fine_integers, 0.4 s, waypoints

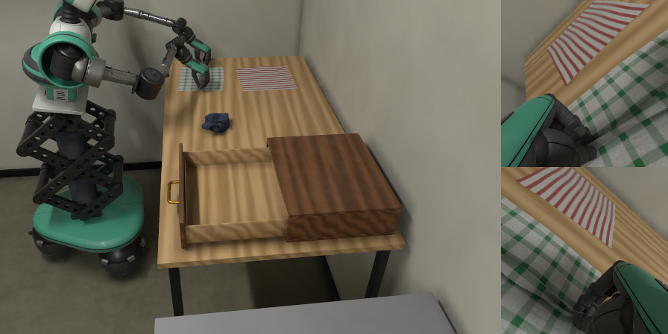R 559 113 20, -1 0 -100, 99 -15 -1, 0, tips 12 38 124, 20 51 126, 4 52 126, -12 47 122, -28 49 109. L 596 323 20, 0 1 -100, -99 17 0, 0, tips 15 -38 125, 20 -52 126, 4 -50 127, -12 -47 121, -27 -49 110. Base. Camera 362 -1811 967, 18 79 -59, 98 -21 2
55945,11348,1976,-23833,-20417,73,0,1208,3823,12409,2010,5099,12576,390,5177,12553,-1226,4734,12193,-2794,4916,10900,59619,32291,1967,-20159,23960,149,0,1483,-3803,12539,1968,-5236,12609,382,-4977,12700,-1244,-4726,12143,-2708,-4914,10952,0,0,0

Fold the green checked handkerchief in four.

55940,11028,3932,-23916,-20489,-6,0,1804,6252,11382,1987,3636,11934,459,4387,12154,-1224,4719,12186,-2787,4911,10901,59647,32524,3880,-20165,23944,154,0,1790,-6626,11361,1946,-3818,12021,474,-4038,12232,-1242,-4805,12194,-2717,-4991,10947,6,12,1
